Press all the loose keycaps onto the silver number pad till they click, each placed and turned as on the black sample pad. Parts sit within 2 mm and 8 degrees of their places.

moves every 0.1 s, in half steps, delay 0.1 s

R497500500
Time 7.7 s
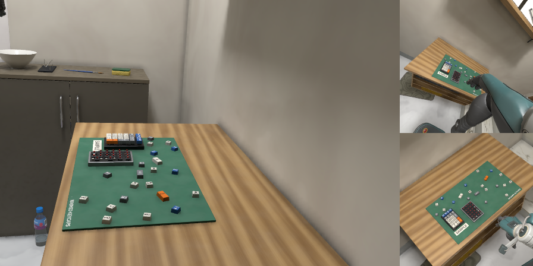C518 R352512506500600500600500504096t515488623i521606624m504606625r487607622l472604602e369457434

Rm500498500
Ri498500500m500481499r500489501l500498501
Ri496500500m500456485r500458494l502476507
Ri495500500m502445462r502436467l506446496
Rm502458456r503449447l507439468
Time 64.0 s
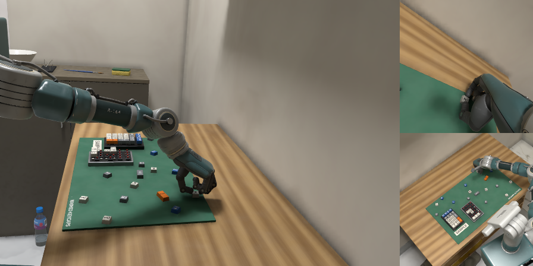C518 R507615459499600501600501506004t518533606i518560608m506544569r490540561l479540555e414542416

Rm500500497r500501498l500500498e515460517
R498498503
hold
Rm500501499r499501499l500501499
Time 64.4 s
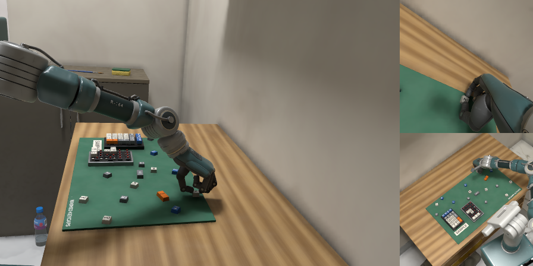C518 R508614459499600501600501506004t518532607i518560608m506544566r491541559l479540553e416534418

R498498503
R498494503
R498484503
R493476505
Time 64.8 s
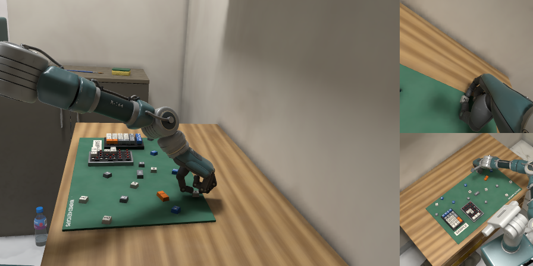C518 R508614459499600501600501506005t518532607i518560608m506545565r490542558l478541552e416534418

R480472512500508500500
R461474523500518500500e514380544
R439482538500532500500e519354566
R417482544498546499500e509384553
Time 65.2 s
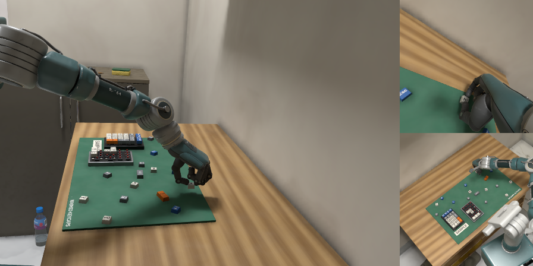C518 R503610463499600502600501499005t518532607i518559608m506545565r490542558l478541552e416527419

R401486551497552500500e502446530
R393494563499554502500e509478530
R391492569499558502500e517482546
R389492573499558502500e521486557
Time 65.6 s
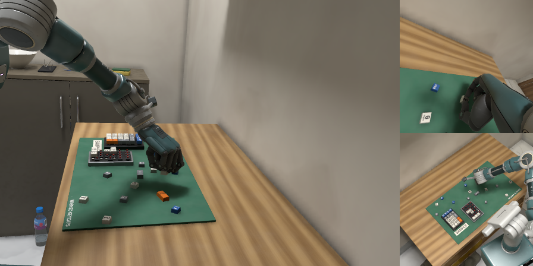C518 R485607473500600501594500466005t518532607i518559608m506545565r490542558l478541552e418510428

R388490574500558503500e523488567
R386490573500558503500
R386492573500558503500
R386494573500558503500e523512580
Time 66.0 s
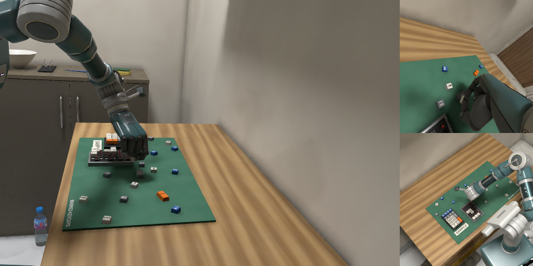C518 R459605489501600501568500427005t518532607i518559608m506545565r490542558l478541552e422507441

R388496570500556503500e519514582
R395498568500554503500e516516579
R414506557499540504500e490456615
R440514540499526504500e450392659
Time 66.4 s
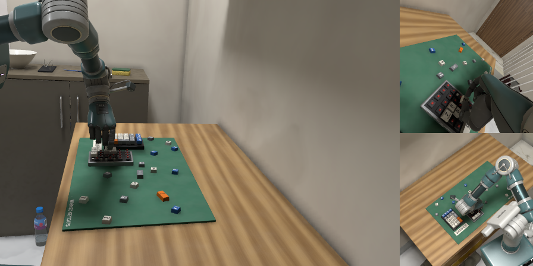C518 R438604502501600500534500406005t518532607i518559608m506545565r490542558l478541552e426508458

R470508522499516502500e441404635
Re467458561
hold
R498502499
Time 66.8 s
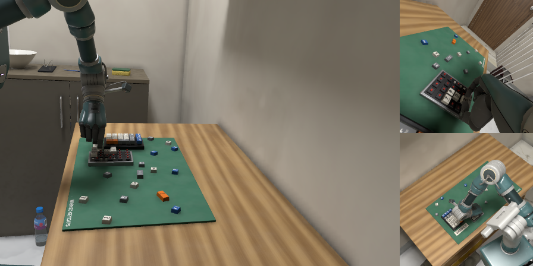C518 R432605506501600499525499403005t518532607i518559608m506545565r490542558l478541552e418492483

R497502500502500501500
R496502502502502501500
R498502499500506500500
R500504497500508500500
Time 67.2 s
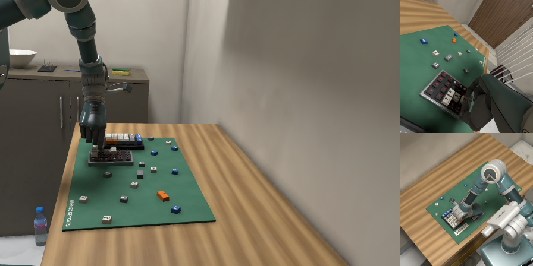C518 R432606505500600500524500403005t518532607i518559608m506545565r490542558l478541552e418492482

R500508497e500502510
R500510500e496500518
R498512503e498502519
R498510503e500504513
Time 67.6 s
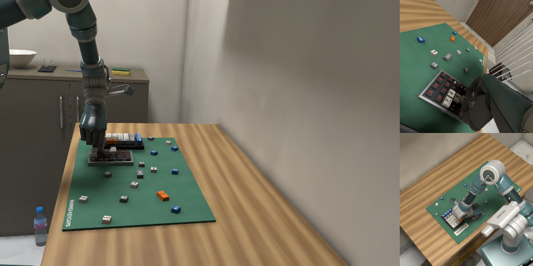C518 R433608505500600500521500402005t518532607i518559608m506545565r490542558l478541552e418493484

hold
Rt500504497i500497498
hold
Ri501497499
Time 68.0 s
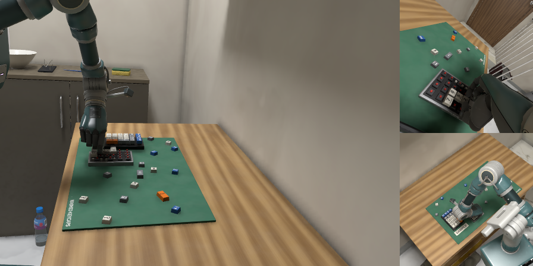C518 R433609505500600500521500402005t518533607i518560608m506545565r490542558l478541552e418493485

R497500500t500502499i500498499
Rt500499501i500499500
Rt500498501i500501500
R497496500t500497501i500502500
